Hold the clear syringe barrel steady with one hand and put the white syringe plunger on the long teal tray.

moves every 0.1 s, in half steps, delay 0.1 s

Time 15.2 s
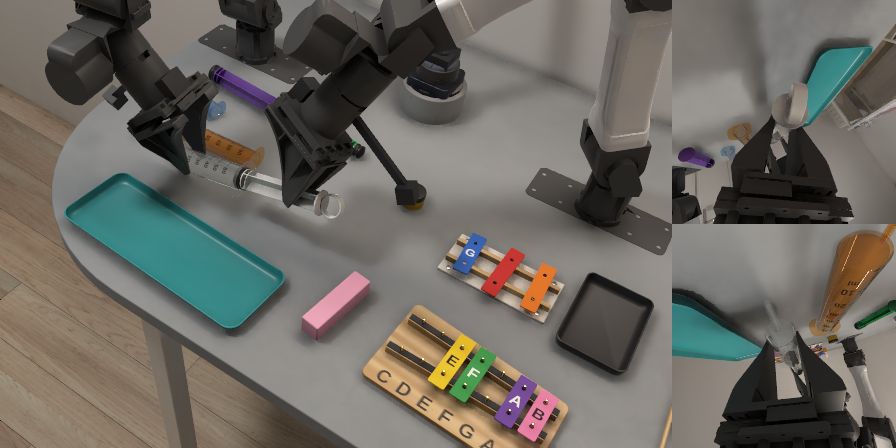C547 R464664424556577469551497586031 L498658399451587496442464427019

R423510501484510549500 L621530483562456418500
R427510506 L617530483544462429500
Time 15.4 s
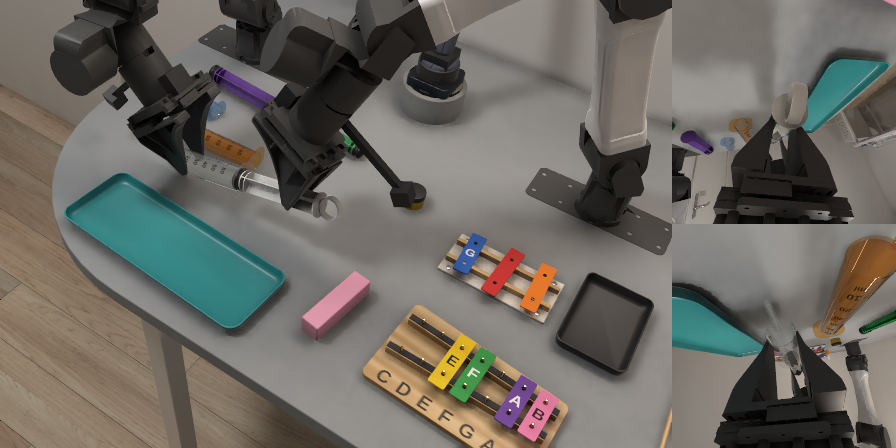C547 R463664423552577463552506585031 L498658399461591512443486419019

hold
L618528485
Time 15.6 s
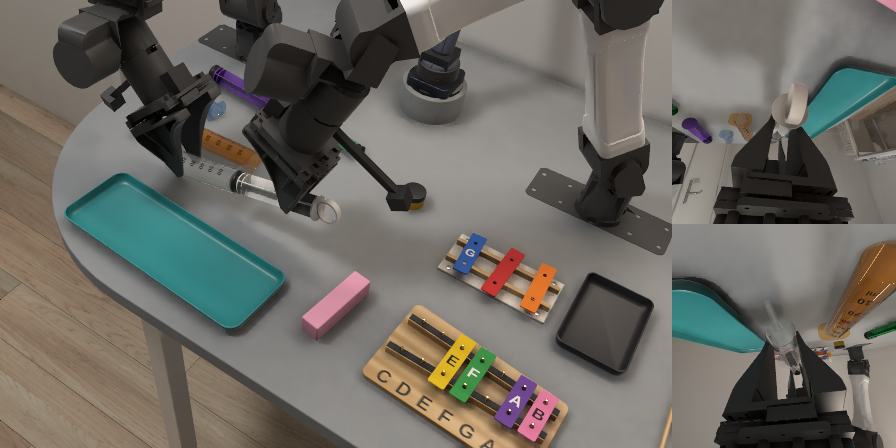C547 R461664422549578460552511585031 L498659399464592518446495416019

L591522492
R477502505 L540512503504496478500
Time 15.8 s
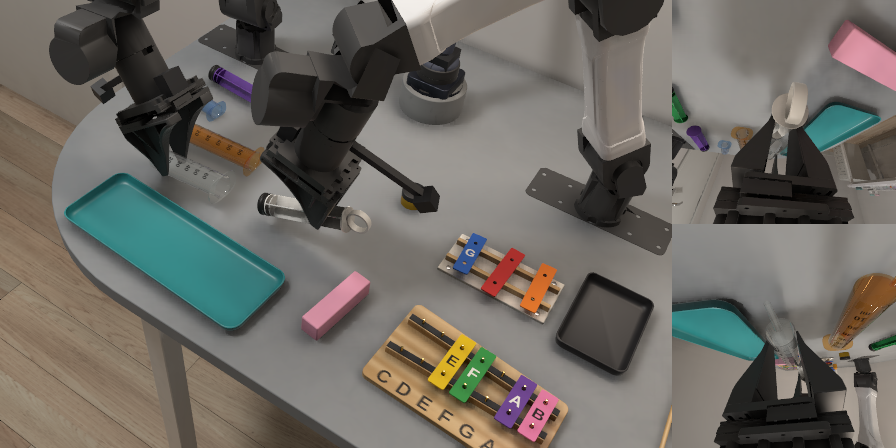C547 R456665424540583461554513583031 L510661397480596519452507412019

R502506504506502505500 L482502496508502501500
R522510504514502498500 L435496485512506519500
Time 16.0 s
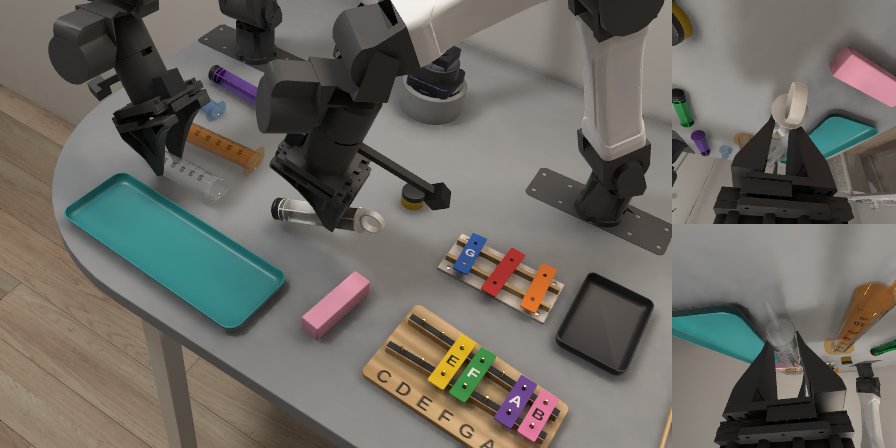C547 R455666424539584462554513583031 L511661397482596520453509412019

R532514502517500496500 L398490472515506530500
R536518500517498494500 L379488462516506534500
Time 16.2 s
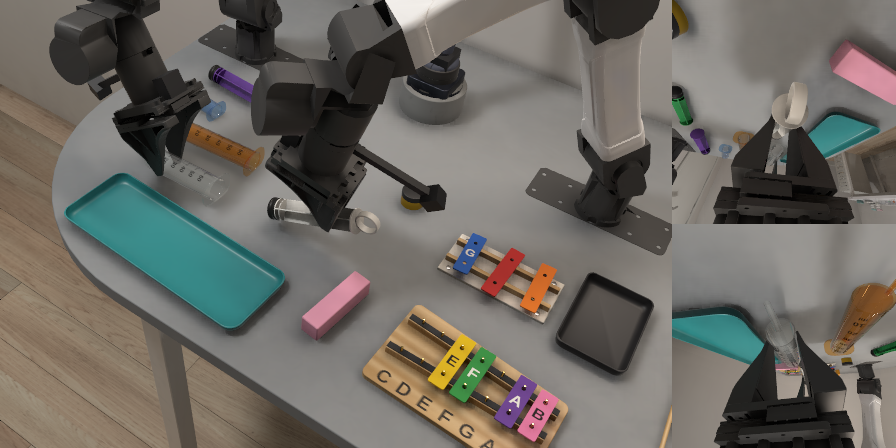C547 R456666424539584463554512583031 L508661397480595522452510413019

R530524501515500496500 L373494466517502532500
R520526504512500497500 L372502473517502526500
